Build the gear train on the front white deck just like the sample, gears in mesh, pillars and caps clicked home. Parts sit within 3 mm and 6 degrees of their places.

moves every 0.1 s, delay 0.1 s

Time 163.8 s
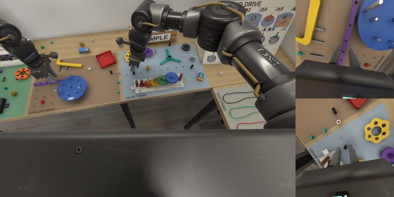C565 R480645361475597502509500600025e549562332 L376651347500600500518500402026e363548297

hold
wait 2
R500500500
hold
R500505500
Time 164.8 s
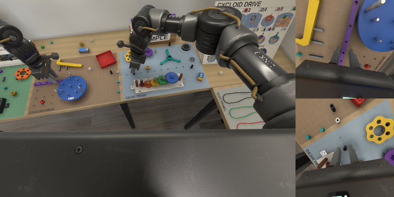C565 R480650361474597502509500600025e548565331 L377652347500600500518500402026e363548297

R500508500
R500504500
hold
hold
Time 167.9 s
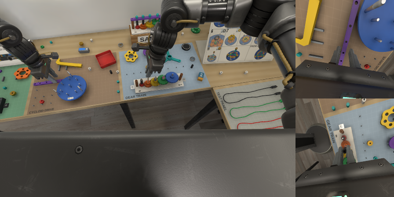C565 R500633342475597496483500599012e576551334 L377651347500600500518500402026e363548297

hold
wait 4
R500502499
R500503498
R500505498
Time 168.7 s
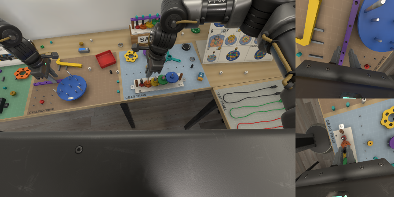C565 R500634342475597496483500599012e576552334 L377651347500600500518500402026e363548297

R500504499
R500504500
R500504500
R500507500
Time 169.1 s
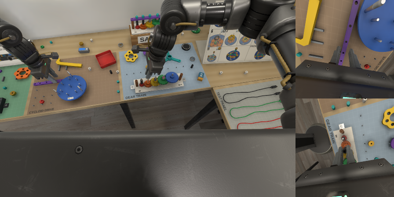C565 R500635342474597496483500599012e576553334 L377651347500600500518500402026e363548297

R500512500 L500501500
R500518500 L500506500
R500522500 L500512500
R500521500 L500513500
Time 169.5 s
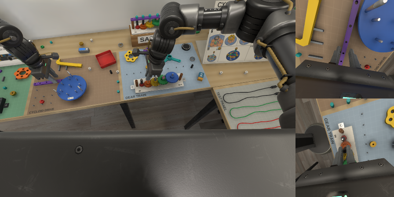C565 R500640342475597496483500599012e575556334 L377653347500600500518500402026e363548297

R500516500 L500510500
R500510500 L500506500
R500506500 L500504500
L500502500
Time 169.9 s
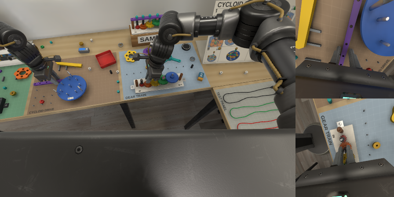C565 R500646342475597496483500599012e574561334 L376657347500600500518500402026e364551298

R500501500
hold
hold
R500501500500500500512 L500500500500500500473
hold
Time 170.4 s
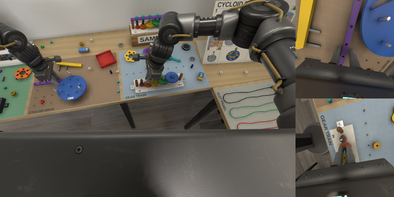C565 R500646342474597496483500599012e574561334 L376657347500600500518500402026e364551298

hold
hold
R500495499 L500496500
R500486499 L500491500
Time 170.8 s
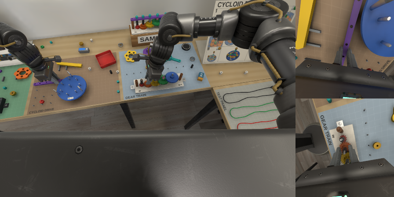C565 R500646342475597496483500599024e574561334 L376657347500600500518500402014e364551298

R503473499 L500485503
R508461496500499499500e508472502 L499482506
R521462490500498497500e517468500 L499476508
R538474482501495495500 L499469508
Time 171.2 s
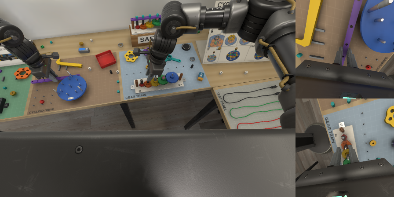C565 R503634340476597496482500598024e578552334 L376650349501600500518500402014e364548298

R552490476501493493500 L503459505
R559497474502491492500 L510448504e499471497
R560498473502490491500e531479492 L527451502e504469501
R559498473502490491500e530475491 L547468499e511481510
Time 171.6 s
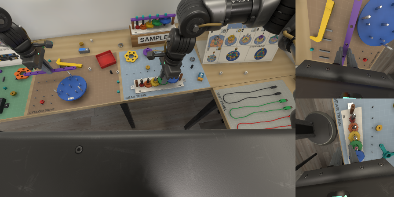C565 R523631332485599497472499596024e591546332 L380633351501600501518501402014e363538297

R559499473502490491500e529477490 L563487497e518492518
R557499475502491491500e527476489 L570497497e523497524
R553499477502492492500e525480488 L573500497
R545499480501494494500e523485489 L572500496500501500500
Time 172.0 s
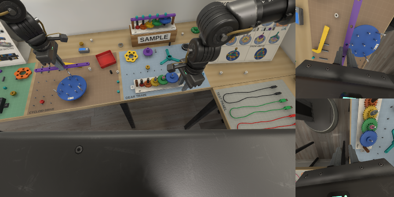C565 R544630322496600499461499592024e602537328 L404630350500600500518500402014e371536305

R535499484501496496500e520494490 L572499495
R524499489e515497492 L572499496
R514500493500499499500e511501494 L572501496
R506500497 L572500497
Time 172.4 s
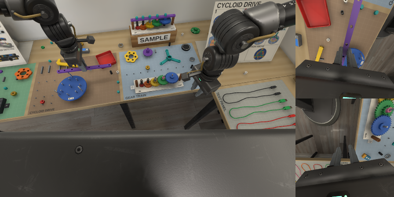C565 R554631318500600500458500591024e607536325 L428630349500600500517500402014e382536314

L571500496
L572499496
L571500496e561499522
L571499496e566491518
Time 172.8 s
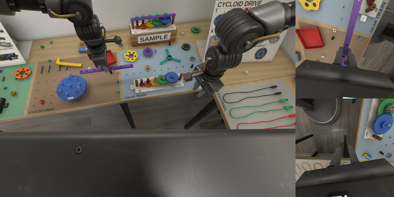C565 R555630317500600500457500590024e609535324 L458630347500600500517500402014e407537327

L571500496e568492514
L572499496e567498510
L572500496e566505506
L571500496e568504501
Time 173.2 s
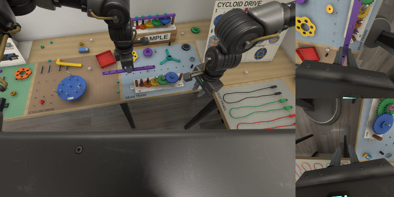C565 R555630317500600500457500590024e609536324 L485630346500600500517500402014e432536332

L567500496e565505497
L562499497e559505494
L551503497e551507492
L538510498
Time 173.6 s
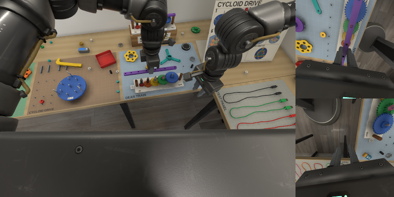C565 R555630317500600500457500590024e609535324 L507630345500600500517500402014e450537331

L523516498
L510515500
L503511500
L500507500500500500500
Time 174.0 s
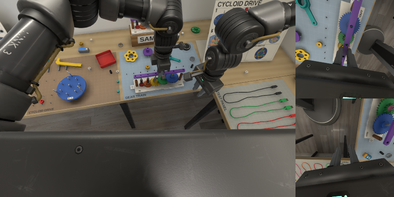C565 R555630317500600500457500590024e609535324 L515635345500600500517500401014e461541329

hold
L500501500
hold
hold
hold
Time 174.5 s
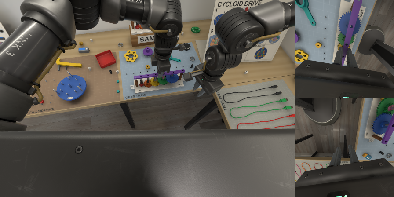C565 R555630317500600500457500590024e609535324 L515636345500600500517500401014e462542329

L500502500
L501503500500499500500
L501505500
L500504500
L499504500
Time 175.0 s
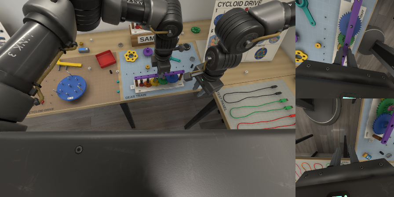C565 R555630317500600500457500590024e609535324 L515637345500600500518500402014e462543329

L499504500
L500505500
L500505500
L500505500
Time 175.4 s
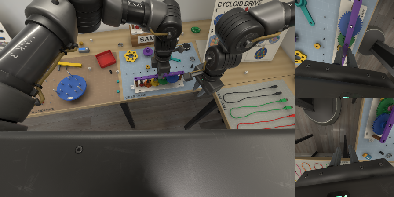C565 R555630317500600500457500590024e609535324 L515639345500600500518500402014e462544329

L500505500
L500505500
L500504500
hold
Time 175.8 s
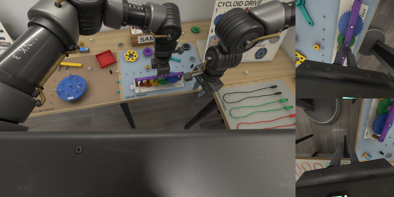C565 R555630317500600500457500590024e609535324 L515641345500600500518500402014e463545329

hold
L500501499
hold
hold
L500501500500500501512
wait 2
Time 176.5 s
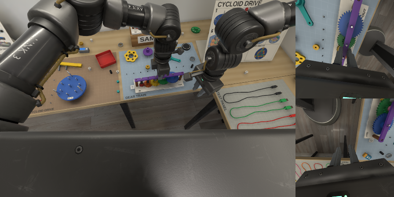C565 R555630317500600500457500590024e609535324 L515641345500600500518500402014e463546329

hold
hold
hold
R504500500 L499494499
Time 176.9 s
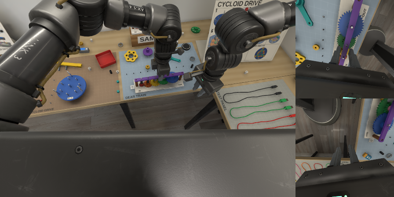C565 R555630317500600500457500590024e609535324 L515642345499600500518500402026e463546328

R511500500500499500500 L499486500
R522500500 L490477500500499499500
R533499500500498500500 L474473499500496499500
R537499500500497499500 L454478498500489499500
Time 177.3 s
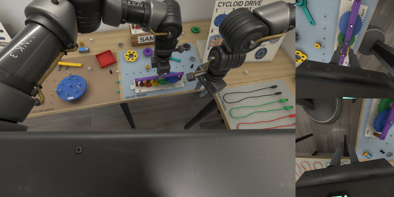C565 R560630317500600500456500590024e617536320 L513636345500600500519500402026e457541330

R535500500500497499500 L437487497501480498500e431490509
R528500500 L427496497501473496500e419497505
R520500500500499500500 L422500497502468495500
R512499500 L423500497502466496500
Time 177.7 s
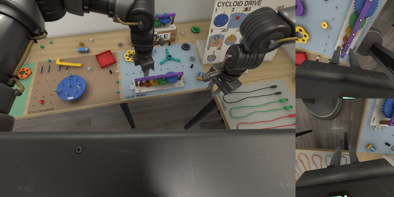C565 R571630318500600500454500589024e626536313 L494631344502600502539501408026e437539332

L424500497502465496500
L424500498503465497500
L423501498503465497500e425502473
L423500498504465498500e431499469
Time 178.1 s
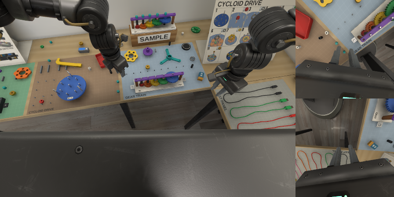C565 R575629318500600500453500588024e629536310 L465631343506600507576500435026e405541327

L423499498504465498500e435499464
L423499497505465499500e438501460
R500501499 L423500498505465499500e443502457
L423500498505465500500e448502455
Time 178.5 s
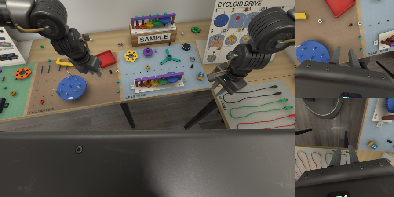C565 R575630318500600500453500588024e629536310 L432631341503599516598500481026e374541309

L422500498504465500500e455502455
L422500497504467501500e460503455
L421499497504470501500e465502455
L422499497504476502500
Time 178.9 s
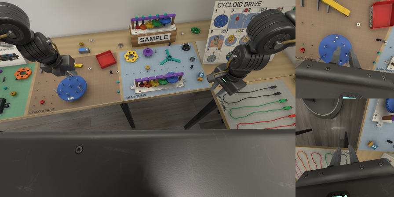C565 R575631318500600500453500588024e629537311 L403632340495598521597500525026e359543292

L423500497502485501500
L424500497501493501500
L424500497
L423500497
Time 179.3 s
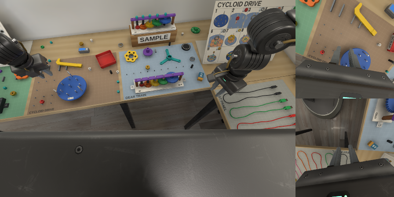C565 R575630318500600500453500588024e629537311 L374632339490597522591500542026e349545274

L424499498
L424500498e493501477
L424500498e495499485
L424500498e498499494
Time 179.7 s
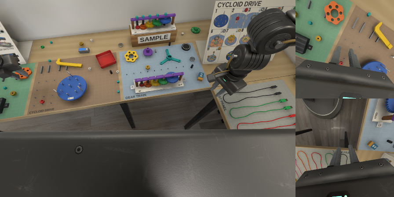C565 R575630318500600500453500588024e629537311 L345632338490597522591500542026e345546265

L424501497e501501502
L430509498
L439523499
L456536500
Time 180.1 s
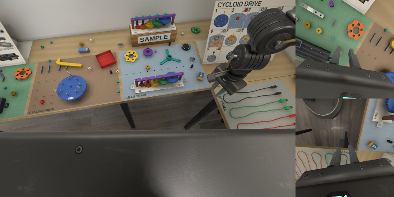C565 R575630318500600500453500588024e629537311 L317634337490597523591500542026e347547268

L475541500
L490536501
L499526500
L502514501
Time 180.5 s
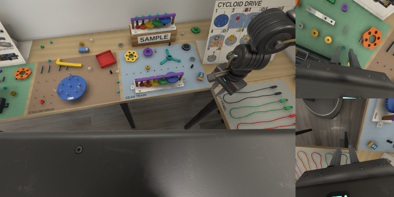C565 R575630318500600500453500588024e629537310 L308646336489597522591500542026e349553274

L501507500
hold
L500502501
hold
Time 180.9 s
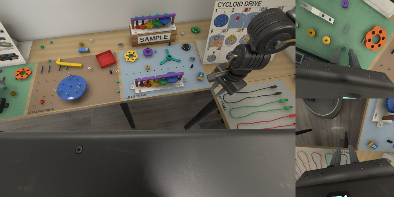C565 R575630318500600500453500588024e629537311 L308650336489597523591500542026e350556275

hold
hold
L501506499
L501513499501500500500
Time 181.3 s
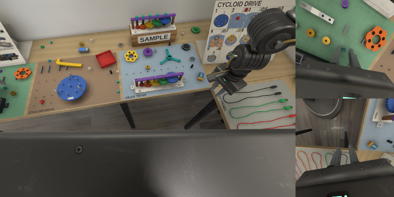C565 R575630318500600500453500588024e629537311 L308650336489597523591500542026e350556276

L501515499
L500512500
L500507500
L500504500
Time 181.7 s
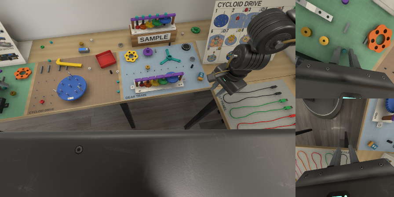C565 R575630318500600500453500588024e629537311 L308656336489597523591500542026e351559276

hold
hold
hold
L500500500500500500474
hold
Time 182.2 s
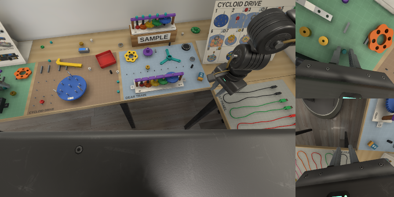C565 R575630318500600500453500588024e629537311 L308656336489597523591500542020e351559276

hold
hold
L500495500
L500486499
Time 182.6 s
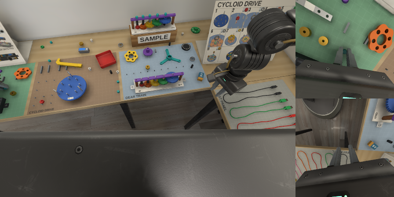C565 R575630318500600500453500588024e629537311 L308656336489597523591500542013e351559276

L501471500
L502455499e491472487
L512445501500501500500
L528444501500502500500
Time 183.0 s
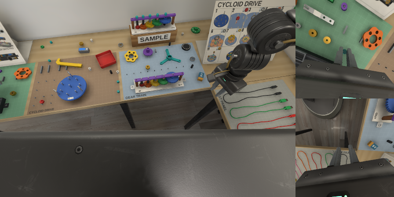C565 R575630318500600500453500588024e629537310 L309644336489596524591500542013e349553273

L547455502499505499500
L562472503499509499500
L572489504499513499500
L576498504500516500500
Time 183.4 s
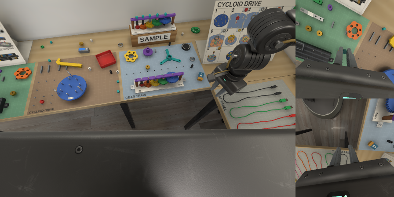C565 R575630318500600500453500588024e629537311 L330629338491597525594500533013e345545263

L577501504500519500500e501497502
L578501503500520499500e504496509
L578501504499521499500e505495517
L579502503499521499500e508496523
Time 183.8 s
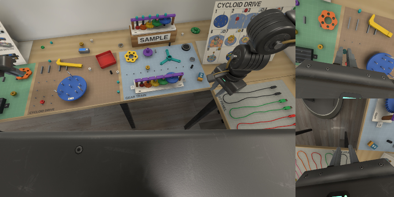C565 R575630318500600500453500588024e629537311 L358629340497596526600500509013e346544265

L578501504499521499500
L578501503500520499500
L578501504500520499500
L577501503500520499500
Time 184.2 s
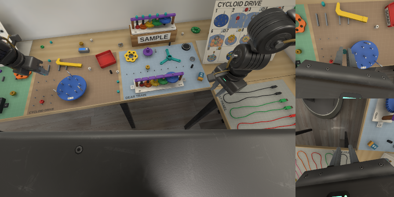C565 R575630318500600500453500588024e629536310 L384629341503597526599500486013e349543273

L577501503499521500500e526497547
L576501503500521500500e531495548
L577501503500521500500e537495551
L575501503500520499500e540498548
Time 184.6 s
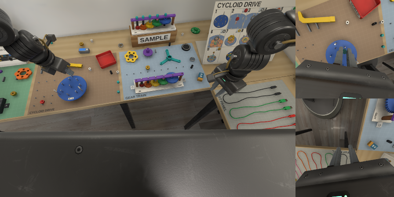C565 R575630318500600500453500588024e629536310 L416629342510597523590501457013e361541295

L577498503500520499500e544498548
L576501502500520499500e549500546
L576500502500520500500e553500544
L575501503500520500500e558500541
